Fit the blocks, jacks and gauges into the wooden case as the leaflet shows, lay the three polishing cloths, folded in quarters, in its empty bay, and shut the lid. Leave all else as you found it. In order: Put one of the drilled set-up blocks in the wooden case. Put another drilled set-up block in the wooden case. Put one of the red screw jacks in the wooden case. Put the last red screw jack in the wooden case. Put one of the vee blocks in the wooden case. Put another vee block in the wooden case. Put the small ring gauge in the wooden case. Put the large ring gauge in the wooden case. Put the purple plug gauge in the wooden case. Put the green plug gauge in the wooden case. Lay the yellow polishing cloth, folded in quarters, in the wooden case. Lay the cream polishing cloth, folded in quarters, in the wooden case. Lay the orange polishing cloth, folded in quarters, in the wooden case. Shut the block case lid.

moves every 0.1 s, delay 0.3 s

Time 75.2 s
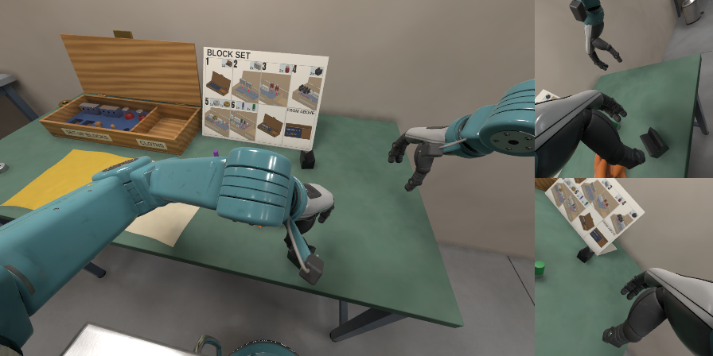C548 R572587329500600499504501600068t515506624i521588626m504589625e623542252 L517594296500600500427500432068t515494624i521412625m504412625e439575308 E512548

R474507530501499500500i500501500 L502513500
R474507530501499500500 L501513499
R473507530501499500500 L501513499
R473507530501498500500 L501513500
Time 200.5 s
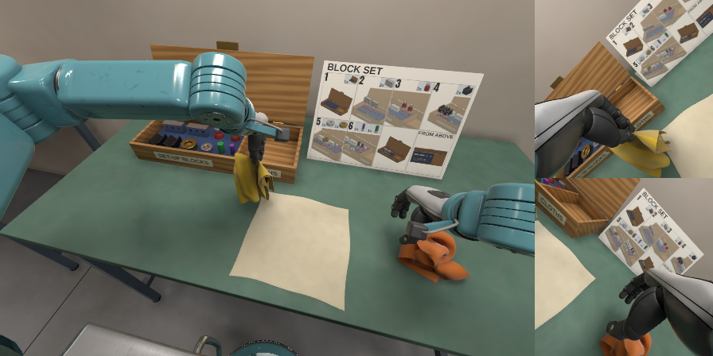C548 R569601302500600500521500598046t515516624i521577626m504578625e628548241 L493583336500600500478500402000t512461625i522453625m508449625e414538310 E512548

hold
hold
hold
hold
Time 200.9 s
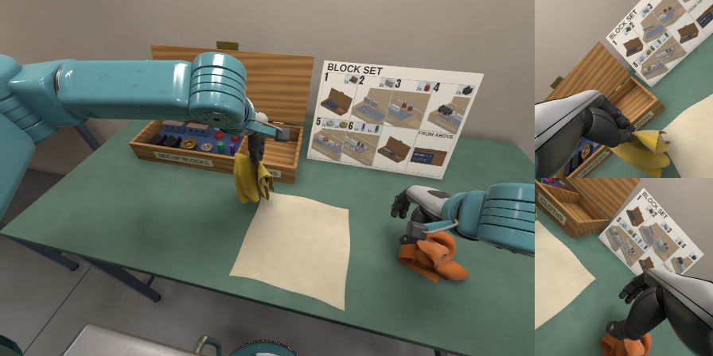C548 R569601302500600500521500598046t515516624i521577626m504578625e628548241 L493583336500600500478500402000t512461625i522453625m508449625e414538310 E512548

hold
hold
hold
hold
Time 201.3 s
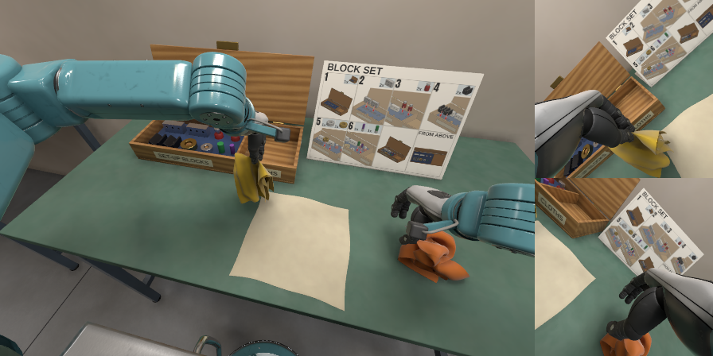C548 R569601302500600500521500598046t515516624i521577626m504578625e628548241 L493583336500600500478500402000t512461625i522453625m508449625e414538310 E512548

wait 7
L501500502
L501500505
L502501509
L503502512
L504502516
L504502518
L505502519
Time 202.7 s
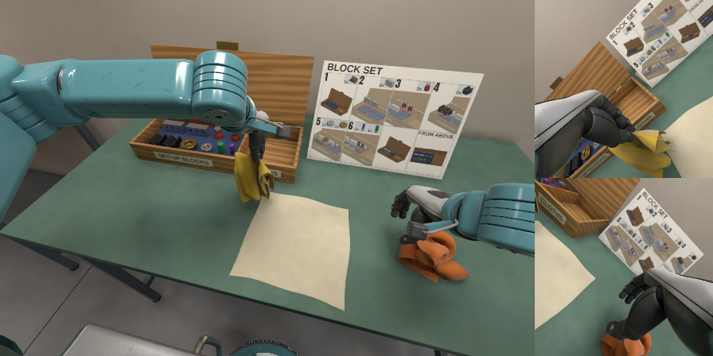C548 R569601302500600500521500598046t515516624i521577626m504578625e628548241 L494583338500600500478500402000t512461625i522453625m508449625e415538311 E512548

L505502520
L504503520
L505504519
L505505519500500500500
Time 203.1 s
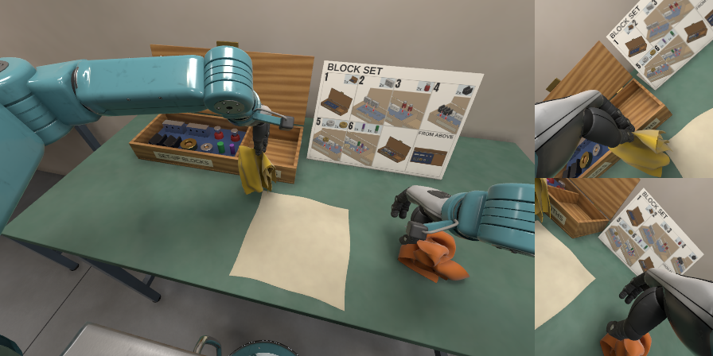C548 R569601302500600500521500598046t515516624i521577626m504578625e628548241 L496584346500600500478500402000t512461625i522453625m508449625e418539312 E512548

L504505519
L504507518e507501502
L504508518e508501502
L504507519
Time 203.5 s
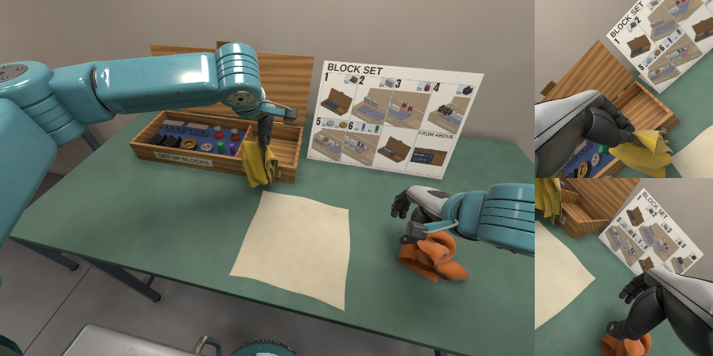C548 R569601302500600500521500598046t515516624i521577626m504578625e628548241 L498586355500600500478500402000t512461625i522453625m508449625e421541313 E512548

L504508518
L504508518
L504509518
L503510517
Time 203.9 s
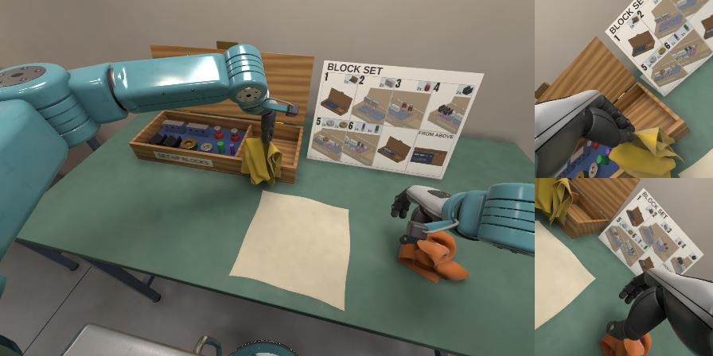C548 R569601302500600500521500598046t515516624i521577626m504578625e628548241 L499589362500600500478500402000t512461625i522453625m508449625e425542314 E512548

L503512515501500499500
L503514514
L503515513502500500500
L503516512
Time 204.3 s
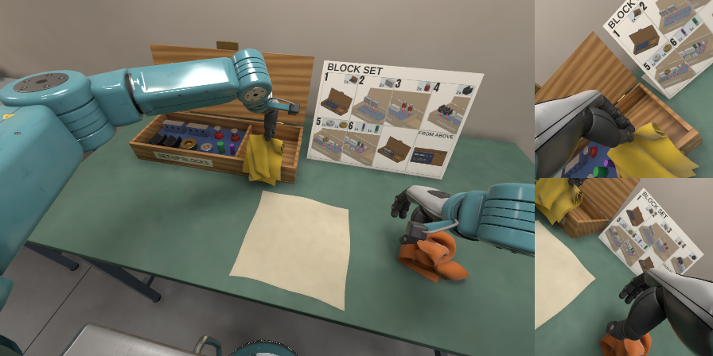C548 R569601302500600500521500598046t515516624i521577626m504578625e628548241 L501593370500600500478500402000t512461625i522453625m508449625e429545314 E512548

L503516512
L503516512501500499500
L502515512
L502513510502500500500
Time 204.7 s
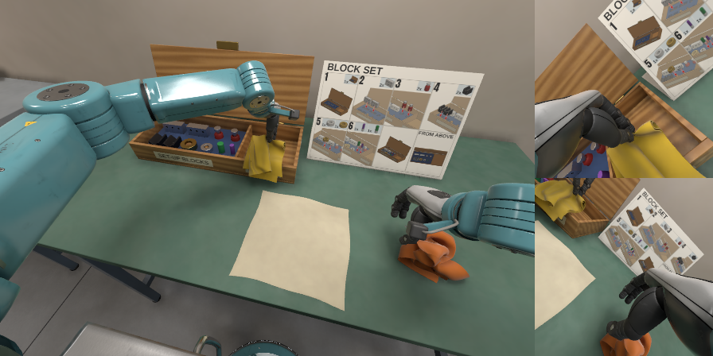C548 R569601302500600500521500598046t515516624i521577626m504578625e628548241 L502600375500600501478501402000t512461625i522453625m508449625e433548315 E512548

L502510508
L501507506
L501504503
L500502501
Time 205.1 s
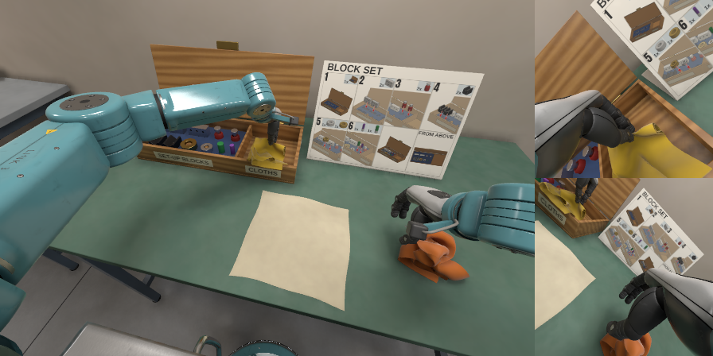C548 R569601302500600500521500598046t515516624i521577626m504578625e628548241 L503606380500600503478503402000t512461625i522453625m508449625e437552314 E512548

Le500497500
L500500500
hold
hold
